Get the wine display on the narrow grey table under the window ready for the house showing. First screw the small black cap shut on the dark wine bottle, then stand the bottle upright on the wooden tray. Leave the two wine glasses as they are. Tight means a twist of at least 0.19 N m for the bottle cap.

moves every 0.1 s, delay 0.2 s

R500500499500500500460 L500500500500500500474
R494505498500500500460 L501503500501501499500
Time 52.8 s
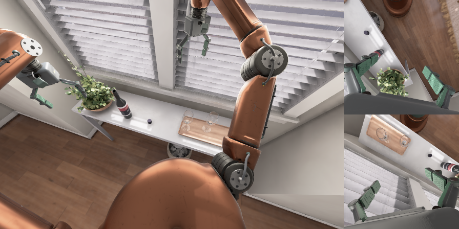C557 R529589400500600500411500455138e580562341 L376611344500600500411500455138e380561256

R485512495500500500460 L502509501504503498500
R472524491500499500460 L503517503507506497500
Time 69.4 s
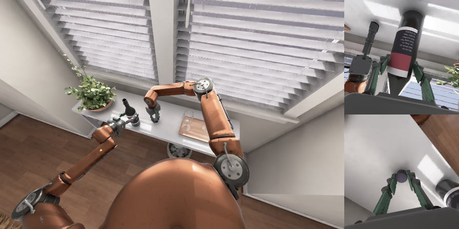C557 R467710379500600500424500435033e545610361 L425683374536542583408500539073e363656239

R495432499
R494428498e503462495
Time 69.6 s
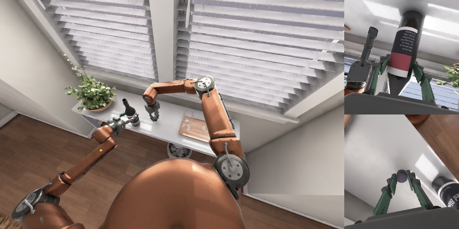C557 R467702379500600501424500435033e546607361 L425683374536542583408500540073e363656239

R494426499e501463493
R494426499e499464492
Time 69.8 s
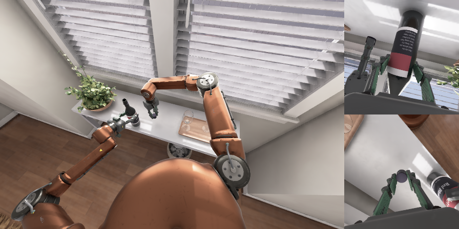C557 R466688379500600501424500435033e547599360 L425683374536542583408500540073e363656239

R494426499e498465491
R493425499
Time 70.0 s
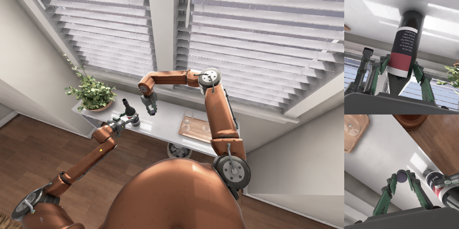C557 R465679379500600501424500435033e547595359 L425683374536542583408500540073e363656239

R492425498
R490426498
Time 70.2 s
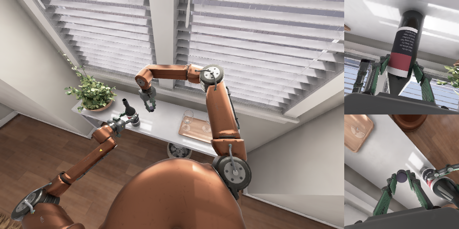C557 R464667379500600500424500435033e547590358 L425683374536542583408500540073e363656239

R483428497
R475432497
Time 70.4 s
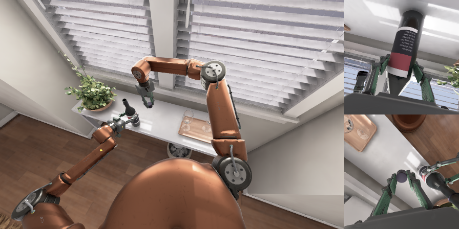C557 R462655379500600500424500435033e547585356 L425683374536542583408500540073e363656239

R461443494
R448457493e442487482
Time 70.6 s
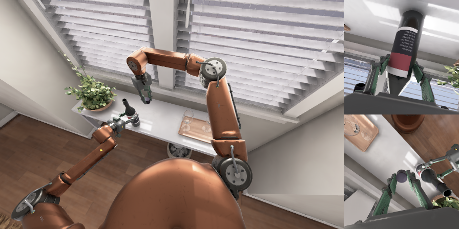C557 R460644379500600500424500435033e544580355 L425683374536542583408500540073e363656239

R438475491e433495479
R434490491e429504477
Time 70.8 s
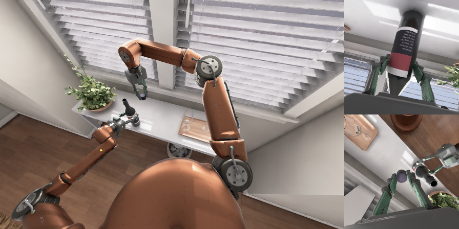C557 R454634378500600500424500435033e538577353 L425683374536542583408500539073e363656239

R441500492e437508477
R452505494e448511480
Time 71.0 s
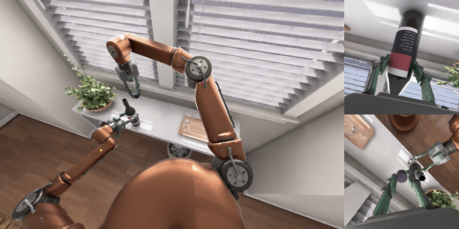C557 R444630377501600499424500435033e528575349 L425683374536542583408500539073e363656239

R467508496501500501500e465513487
R478510497e478511492
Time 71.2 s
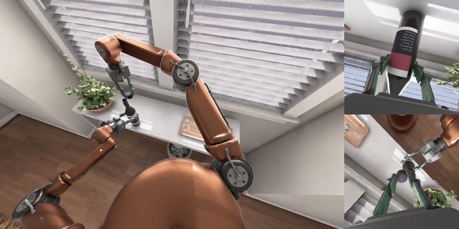C557 R434630375501600499424500435033e516577346 L426683374536542583408500539073e363656239

R487509498
R493506499
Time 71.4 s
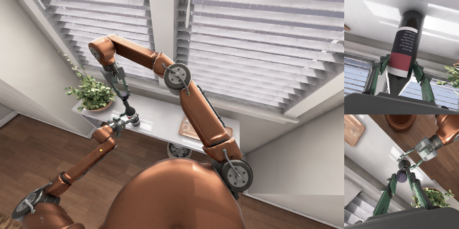C557 R428631375501600500424500435033e509579343 L426683374536542583408500539073e363656239

R497503500
hold
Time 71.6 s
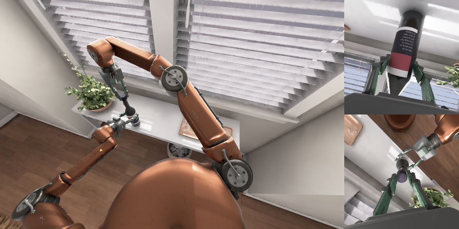C557 R426633374500600500424500435033e506580342 L425683374536542583408500539073e363656239

hold
hold
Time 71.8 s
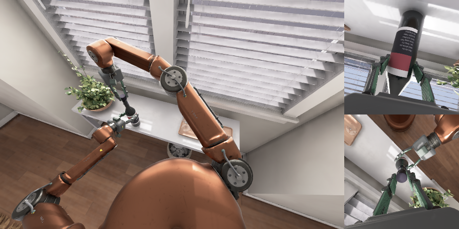C557 R426634374500600500424500435033e505581342 L425683374536542583408500539073e363656239

hold
R500500499
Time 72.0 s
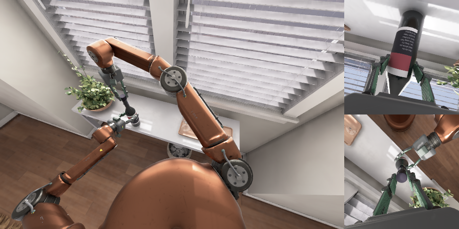C557 R426634375500600500424500435033e505581342 L425683374536542583408500539073e363656239

R500501498
R500503497
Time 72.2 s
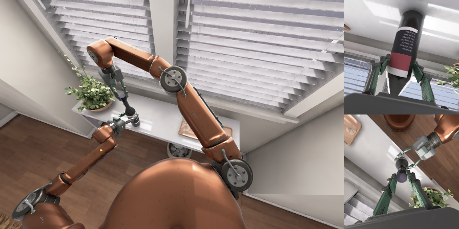C557 R426634375500600500424500435033e505581342 L425683374536542583408500539073e363656239

R500504497
R500504498
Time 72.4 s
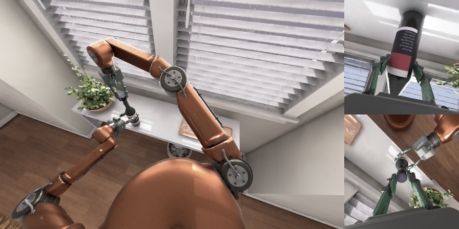C557 R425634374500600500424500435033e505581342 L425683374536542583408500539073e363656239

R501504499
R501503500
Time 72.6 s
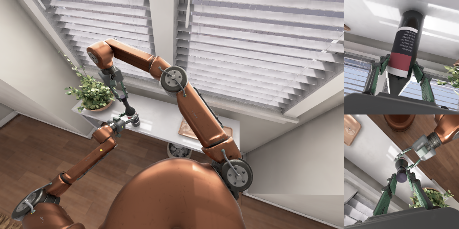C557 R425635374500600500424500435033e505581342 L425683374536542583408500539073e363656239

R501503500
R501503500
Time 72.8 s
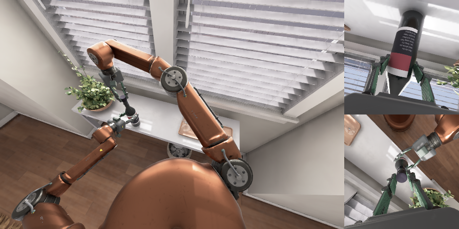C557 R425636374500600500424500435033e505581342 L425683374536542583408500539073e363656239

hold
hold
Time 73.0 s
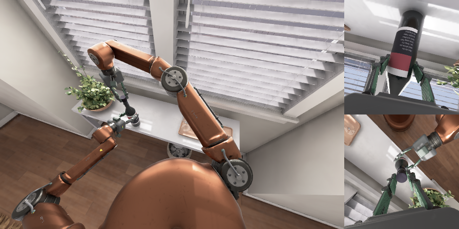C557 R425636374500600500424500435033e506582342 L425683374536542583408500539073e363656239

hold
hold
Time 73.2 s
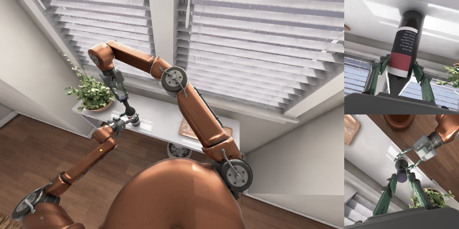C557 R425637374500600500424500435033e506582342 L425683374536542583408500539073e363656239

R500502499
R500506499
R500511499
R501513499
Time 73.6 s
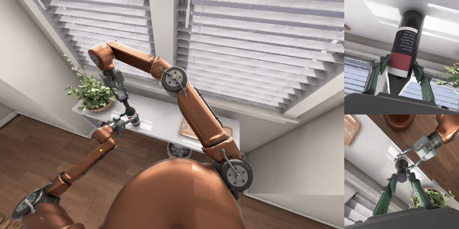C557 R425637374500600500424500435033e506582342 L425683374536542583408500539073e363656239

R501512500500506500500
R501509500500516500500
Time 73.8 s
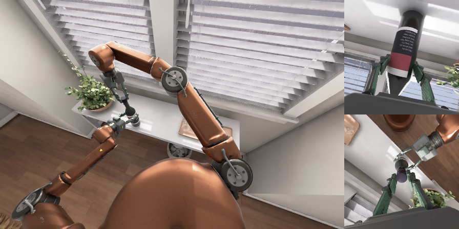C557 R425638374500600500424500435033e506583343 L425683374536542583408500539073e363656239

R500506500500530500500
R500504499500543500500
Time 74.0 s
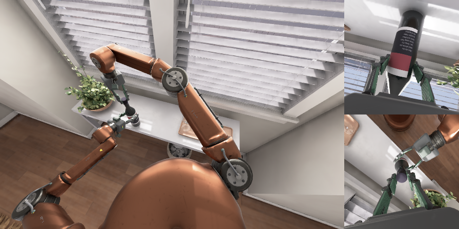C557 R425641374500600500423500436033e507583343 L425683374536542583408500539073e363656239

R500504500500552500500
R500503500500557500500
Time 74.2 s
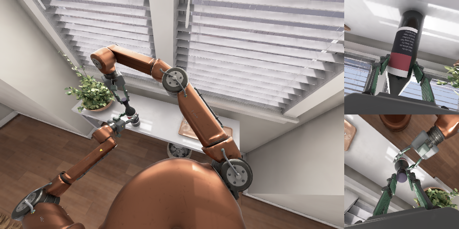C557 R425641374500600500416500446033e506584344 L425683375536542583408500539073e363656239

R501503500500559500500
R501502500500559500500
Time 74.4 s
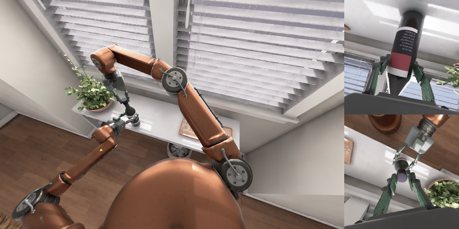C557 R425641374500600500404500471033e506583344 L425684375536542583408500539073e363656239

R501502500500559500500
R501502500500559500500
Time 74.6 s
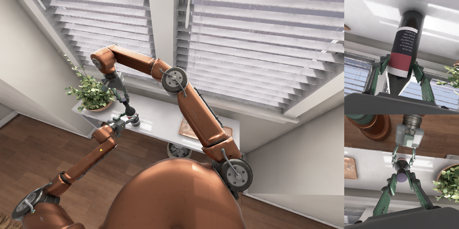C557 R425641374500600500400500502033e506583343 L425683375536542583408500539073e363656239

R500502500500560500500
R500502500500560500500
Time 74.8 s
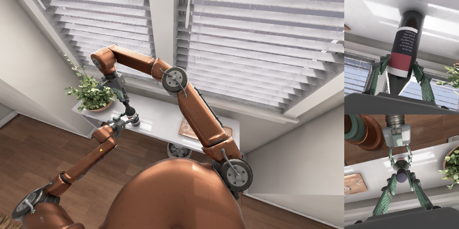C557 R425641374500600500406500534033e507583343 L425683375536542583408500540073e363656239

R500502500500560500500
R500502500500559500500
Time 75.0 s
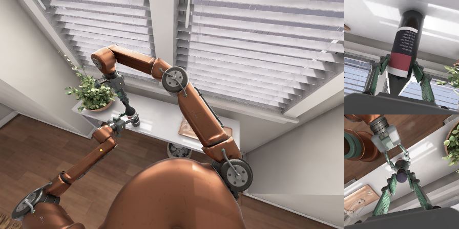C557 R425641374500600500422500563033e507582343 L425683375536542583408500540073e363656239

R501502499500559500500
R501502500500559500500
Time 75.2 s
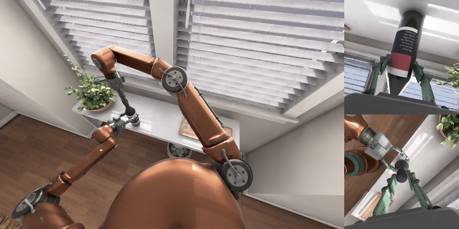C557 R425642374499600500447500585033e507582343 L425683375536542583408500540073e363656239

R501502500500559499500
R500502500500559499500
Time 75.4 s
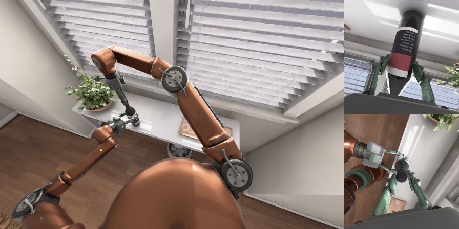C557 R425642374499600500477500597033e507582343 L425683375536542583408500540073e363656239

R500502500500559499500
R500502499500560500500
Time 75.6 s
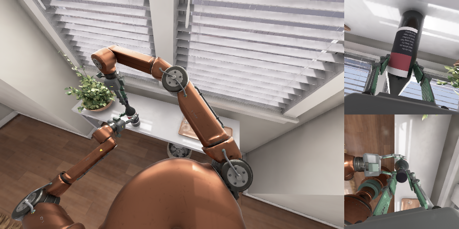C557 R425642374499600500509500600033e507581343 L425683375536542583408500540073e363656239

R501502499500560500500
R501502499500560500500
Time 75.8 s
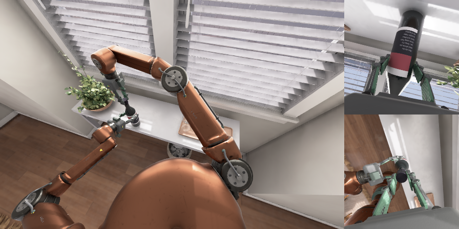C557 R425642374500600500548500588033e507581342 L425683375536542583408500540073e363656239

R501502499500559500500
R501502499500559500500
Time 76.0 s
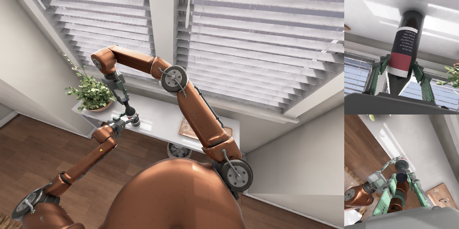C557 R425642374499600500568500573033e507580342 L425683375536542583408500540073e363656239

R501502499500559500500
R500502500499559500500
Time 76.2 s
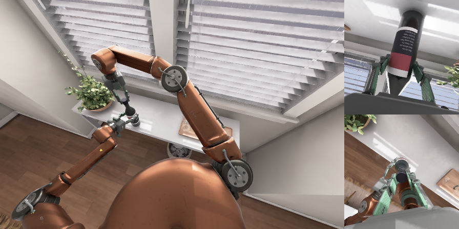C557 R425642374499600500588500547033e507580342 L425683374536542583408500540073e363656239

R500502500499559500500
R500502500499559500500
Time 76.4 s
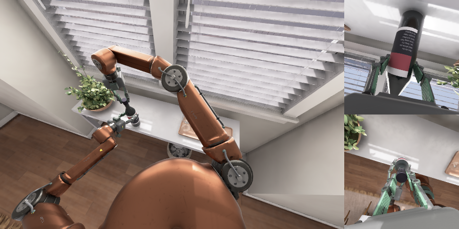C557 R425642374499600501599501516033e507579342 L425683374536542583408500540073e363656239

R500503499500557500500
R501502499500554500500
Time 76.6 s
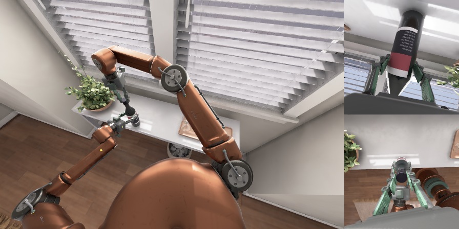C557 R425642374499600500599501483033e507579342 L425683375536542583408500540073e363656239

R500502499500548500500
R500502499499541500500
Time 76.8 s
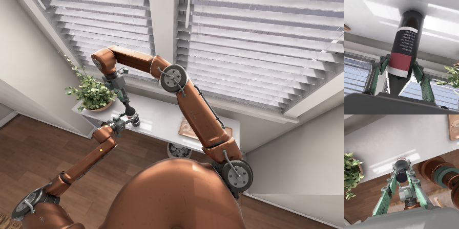C557 R425642374500600500588501453033e507578341 L425683375536542583408500540073e363656239

R500502499499533500500
R500502499500525500500
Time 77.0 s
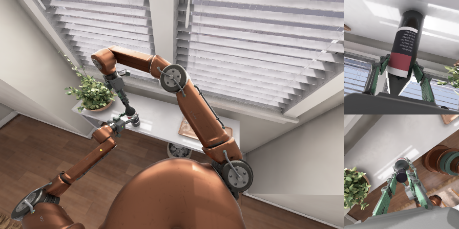C557 R425642374500600501572501431033e507578341 L425683375536542583408500540073e363655239

hold
R501502500500508500500
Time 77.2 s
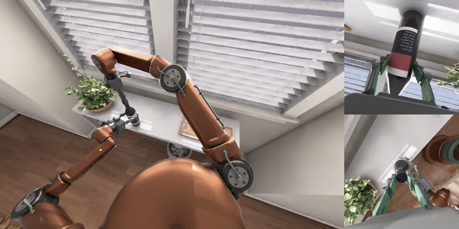C557 R425642374500600500557500418034e506577341 L425683374537542583409500540073e362655239

hold
hold
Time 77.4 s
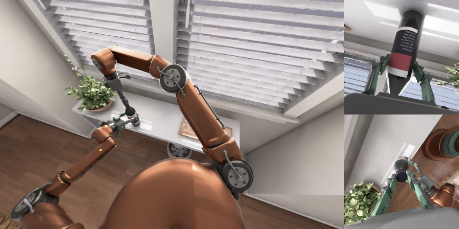C557 R425642374500600500548500412034e506577341 L425683375537542583409500540073e363655239

hold
R501502500500504500500
